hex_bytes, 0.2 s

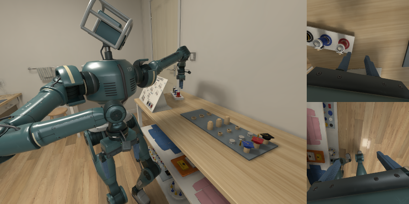R -127 376 388, 0 100 0, -74 0 -68, 110. L 254 336 1311, 0 100 0, 6 1 -100, 41. Base. Camera 484, -2 34 94, 100 5 0

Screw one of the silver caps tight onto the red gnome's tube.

80080080080080080000085DAA882B80980C82AA0D800800800
